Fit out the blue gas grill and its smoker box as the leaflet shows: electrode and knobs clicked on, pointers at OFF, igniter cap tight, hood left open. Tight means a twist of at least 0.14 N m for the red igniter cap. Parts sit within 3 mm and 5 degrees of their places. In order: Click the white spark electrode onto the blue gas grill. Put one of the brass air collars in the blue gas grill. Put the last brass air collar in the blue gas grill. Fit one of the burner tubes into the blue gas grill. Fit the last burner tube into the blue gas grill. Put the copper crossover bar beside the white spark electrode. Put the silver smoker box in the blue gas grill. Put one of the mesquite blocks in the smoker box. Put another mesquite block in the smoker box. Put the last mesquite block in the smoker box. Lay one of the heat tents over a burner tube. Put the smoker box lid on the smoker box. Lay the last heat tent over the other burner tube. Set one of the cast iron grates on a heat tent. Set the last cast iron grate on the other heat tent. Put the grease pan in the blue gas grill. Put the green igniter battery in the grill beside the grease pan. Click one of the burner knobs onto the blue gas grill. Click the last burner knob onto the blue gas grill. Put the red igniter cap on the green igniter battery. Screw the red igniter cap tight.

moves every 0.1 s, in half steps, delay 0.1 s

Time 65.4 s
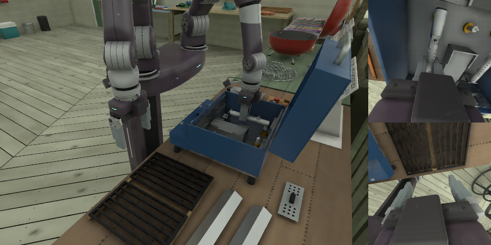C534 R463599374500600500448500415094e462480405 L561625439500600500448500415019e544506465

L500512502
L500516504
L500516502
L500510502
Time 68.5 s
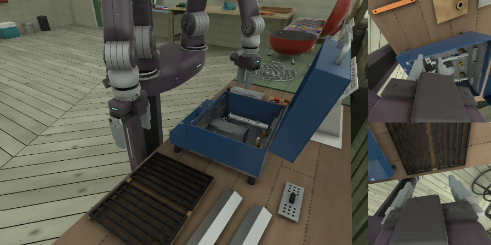C534 R463599374500600500448500415094e462480405 L562599463502600501555500417035e536483490

L506508550502440500500
L508512552502440500500
L508516552500438498500
L508522552500438498500
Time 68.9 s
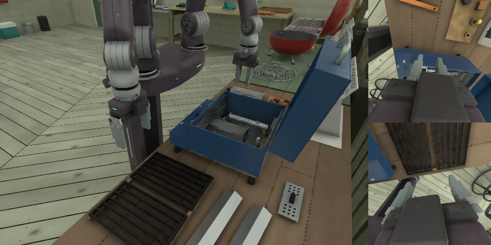C534 R463599374500600500448500415094e462480405 L563601474500600502587500450035e537483494

L508528554502440500500
L506532554502440500500
L508538552500440500500
L508544552500440498500
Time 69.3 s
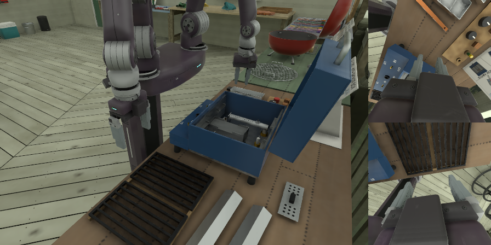C534 R463599374500600500448500415094e462480405 L564607485500600502600500494035e542485498

L508550552500440498500
L508556552500440498500
L510562552500440498500
L510566552500440498500
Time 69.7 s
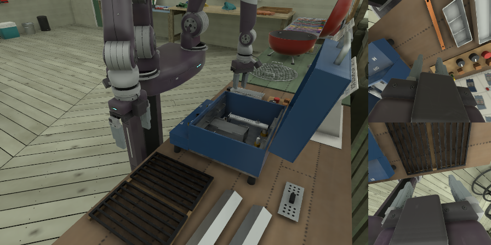C534 R463599374500600500448500415094e462480405 L566618496499600501592500539035e552493501

L510566552500440498500
L510562548500444498500
L509554532500462498500
Re500500498 L505544516500482498500e495546516
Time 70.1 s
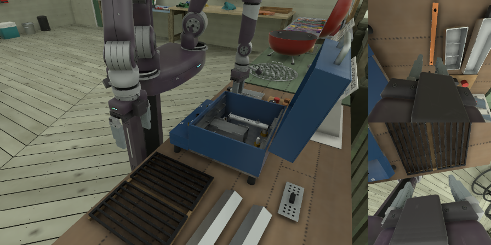C534 R463599374500600500448500415094e462480405 L568633507499600500566501575035e560506508

Re500500496 L504532506500494498500e488534508
L502520502e492522504
L500508500e496510500
Le496504500
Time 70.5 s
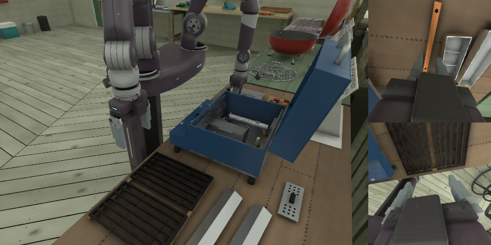C534 R463599374500600500448500415094e462480405 L569640509500600500559500581035e561514510

L500500500
hold
hold
hold
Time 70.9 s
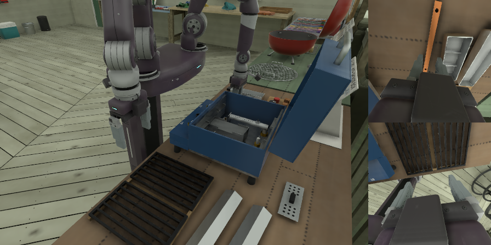C534 R463599374500600500448500415094e462480406 L569641509500600500559500580035e560515510

hold
hold
hold
L500500500
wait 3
L498514498500498500500
L496528494
L496534496
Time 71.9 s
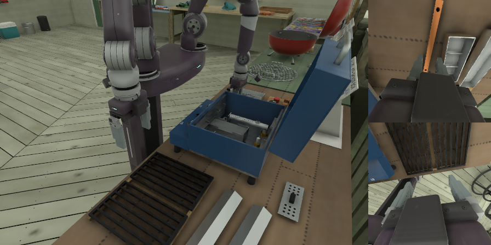C534 R463599374500600500448500415094e462480406 L568643508500600500559500581035e560516510

L498530500e520530495
L500522502e524522497
L500516502
L500508500
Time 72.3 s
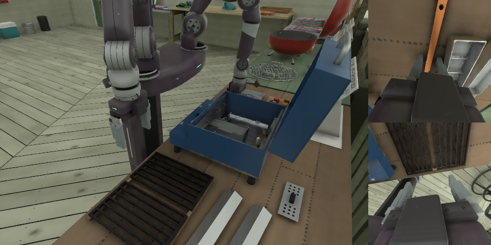C534 R463599374500600500448500415094e462480405 L568649508499600500559500581035e564522508

hold
hold
hold
L498500502500500500465
hold
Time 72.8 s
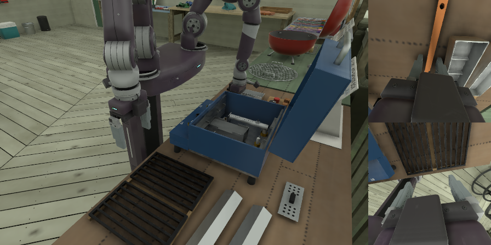C534 R463599374500600500448500415094e462480405 L568650508500600500559500581035e565523508

hold
L500498500
hold
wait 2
Re500502500 L500484502e504484500
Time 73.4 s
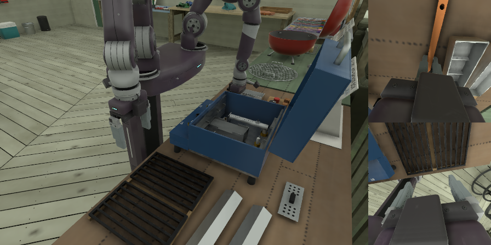C534 R463599374500600500448500415094e462480405 L568650508500600500559500581013e565523508

Re500500502 L500464498e502466498
L498444486e476446491
Re500498500 L499426470e461432481
L497414460500502500500
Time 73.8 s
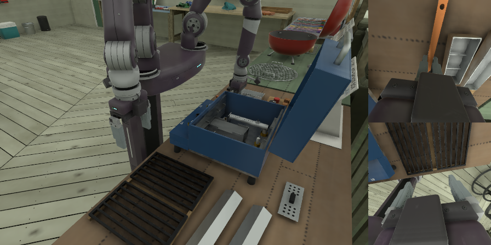C534 R463599374500600500448500415094e462480405 L569643507500600500559500581013e563516507

L498410454500504500500
L498412446498510500500
L496416436496520498500
L492426426494530496500
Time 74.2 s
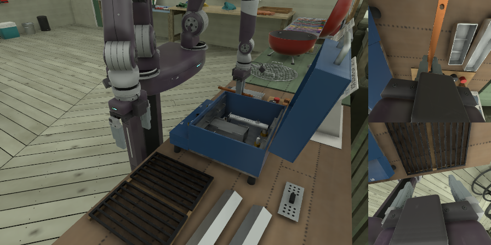C534 R463599374500600500448500415094e462480405 L568624497502600500562499579013e552499502

L489434418492538496500
L487442410492544496500
L487448406490548498500
L487456404492550500500
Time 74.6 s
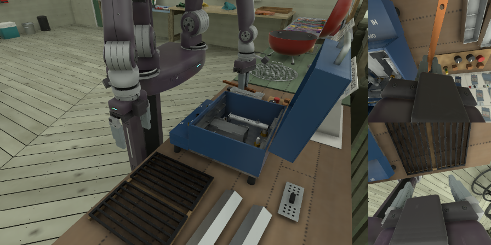C534 R463599374500600500448500415094e462480405 L567610479505600495580499560013e540489498

L485466399496554502500
L485478397500556502500
L486486395504556502500
L486494395506556502500
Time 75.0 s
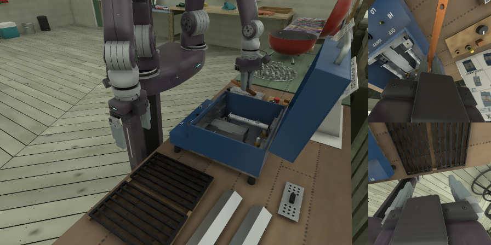C534 R463599374500600500448500415094e462480405 L564603458503600492597499525013e536488491

L487498398506556502500
L489502398504556500500
L489504398504554500500
L489508398504554500500
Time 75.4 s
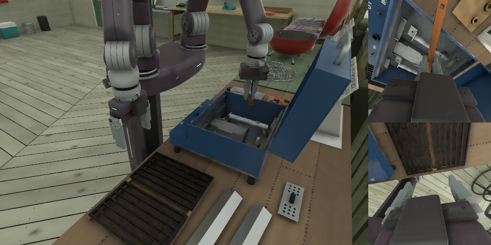C534 R463599374500600500448500415094e462480405 L562602436500600497599500484013e536493477

L491514400502550498500
L491536416500538498500
L492556436498522500500
L495556460498510500500
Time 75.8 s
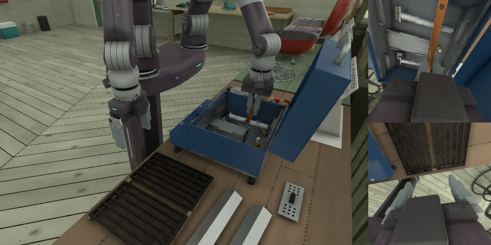C534 R463599374500600500448500415094e462480405 L560606415500600501587500451013e537504462

L497544478
L496532492
L498522500
L500512502
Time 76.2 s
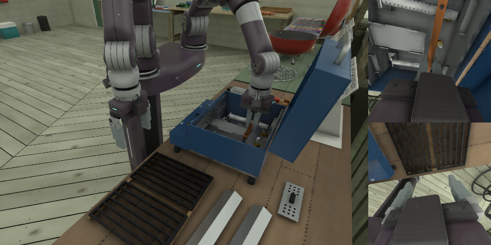C534 R463599374500600500448500415094e462480405 L560616408500600500585500447013e538514456

hold
hold
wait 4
L498498504
hold
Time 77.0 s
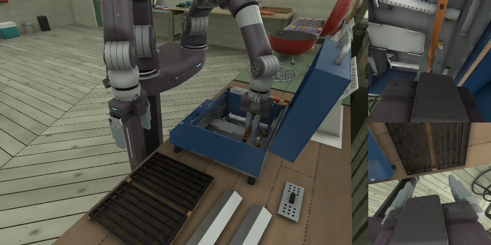C534 R463599374500600500448500415094e462480405 L560618408500600500585500447013e538515456

hold
hold
L500506504
L500512504
L500510504502498498500
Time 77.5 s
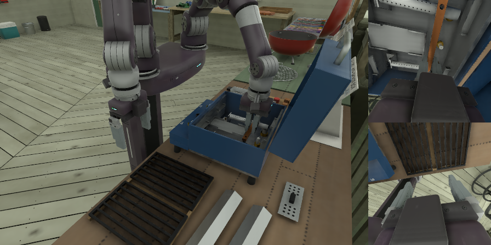C534 R463599374500600500448500415094e462480405 L559619409500600500585500447013e538515456

L500502502
L500498502500500500500
hold
hold
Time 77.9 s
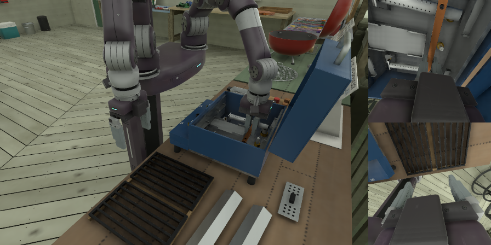C534 R463599374500600500448500415094e462480405 L560620409501600501585500448013e538516455

hold
L498498500
L498498500500502500500
L500500502
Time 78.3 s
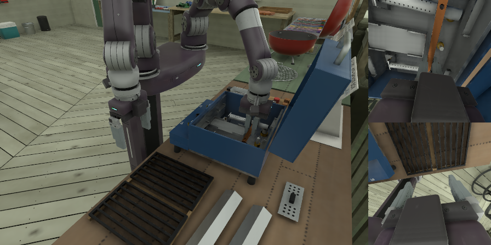C534 R463599374500600500448500415094e462480405 L559620408500600501585500448013e538516455

L502504502
L500506502
L500506502
L500504502
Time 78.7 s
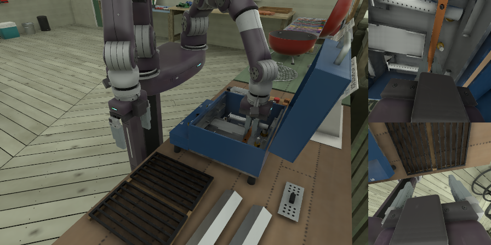C534 R463599374500600500448500415094e462480405 L560621408500600501585500447013e538517455

hold
hold
L498504504
L498508504
L500506502
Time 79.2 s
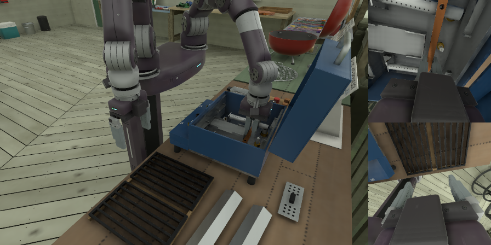C534 R463599374500600500448500415094e462480405 L560622408500600501585500447013e538518454

hold
hold
hold
L500498502500500500513
hold
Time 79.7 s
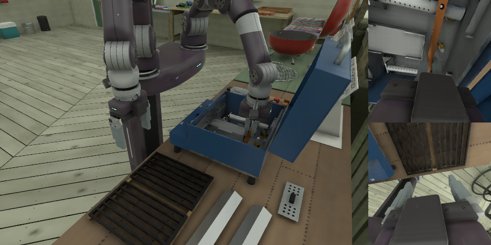C534 R463599374500600500448500415094e462480405 L560623408500600501585500447013e538519454

hold
hold
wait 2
L498480504498500500504
L500458508
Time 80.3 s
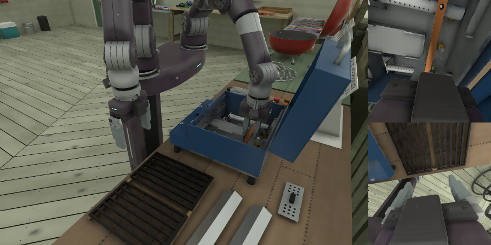C534 R463599374500600500448500415094e462480405 L560623408500600501585500447026e538519454

L505446532500508500500
L510444558500516500500
L513450580500526500500
L517458595500536502500
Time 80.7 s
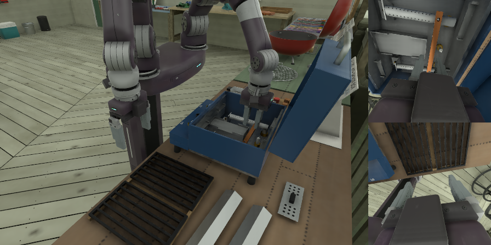C534 R463599374500600500448500415094e462480405 L561613414501600500582500442030e538509460

L517466603500540502500
L516470605502540500500
L518476607502542500500
L518482607502542500500
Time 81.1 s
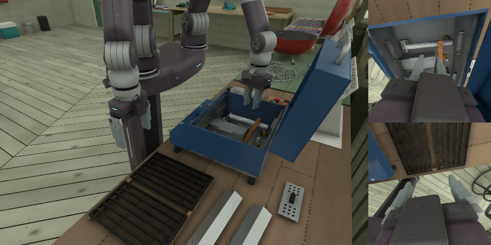C534 R463599374500600500448500415094e462480405 L564606435500600499563499422030e539496474

L516490607502542500500
L514496609502544500500
L514504609502546500500
L514508611504546498500
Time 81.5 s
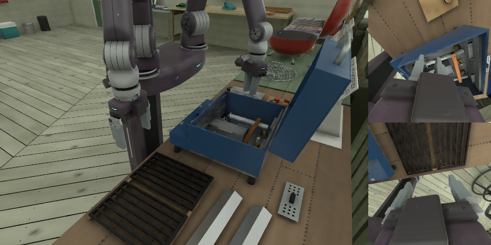C534 R463599374500600500448500415094e462480405 L567603457500600498535499406030e539490488

L516514609504544498500
L516518607502544498500
L516524605502542498500
L516528605502540500500
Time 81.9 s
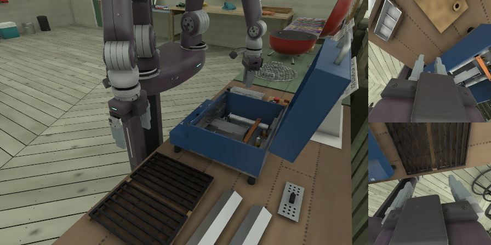C534 R463599374500600500448500415094e462480405 L570606480500600499502499400030e541488498

L517532603502540500500
L519536601504540498500
L519540599504538498500
L519546595502536498500
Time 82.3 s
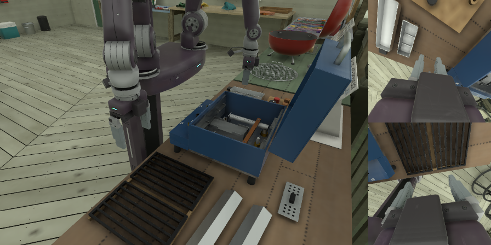C534 R463599374500600500448500415094e462480405 L574613502500600499473499404030e548491508

L513560580502524500500
L510570560504512500500
L507562540
L503548522502502498500
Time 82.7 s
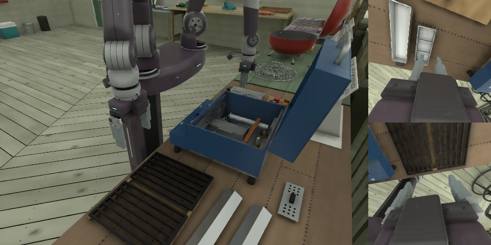C534 R463599374500600500448500415094e462480405 L577625518499600499456499410030e558501518

L502534510
L500524504
L500512502
hold
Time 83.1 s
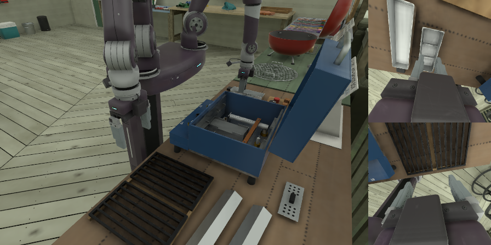C534 R463599374500600500448500415094e462480405 L578634521500600500455500411030e563508520

hold
hold
hold
hold
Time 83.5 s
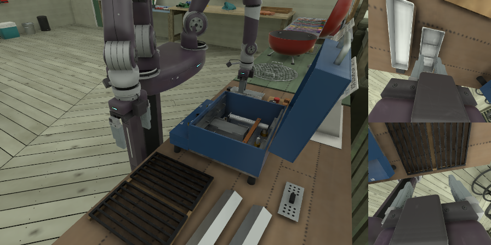C534 R463599374500600500448500415094e462480405 L578634521500600500455500411030e563509520

hold
L498500500
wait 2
L500498500
hold
L500500500500500500540
L500508502500500500540
L502514502500500500540
L502516504500502500540
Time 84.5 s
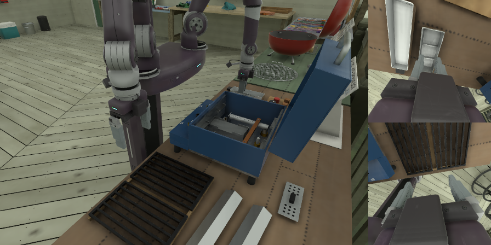C534 R463599374500600500448500415094e462480405 L578635521500600500455500411030e564510520

L500518504500502500540
Re500500498 L500528502500500500534e502528502
Re500500496 L500538502e498538500
Re500500496 L500538500e498538500
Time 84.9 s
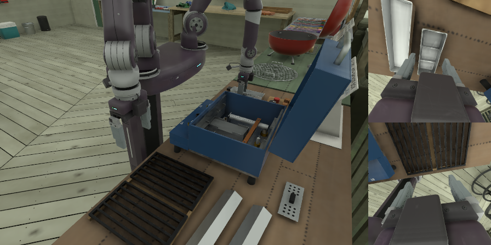C534 R463599374500600500448500415094e462480405 L578640522500600500454500411076e566514521

Re500500496 L498532500e496532500
L498518500
hold
hold
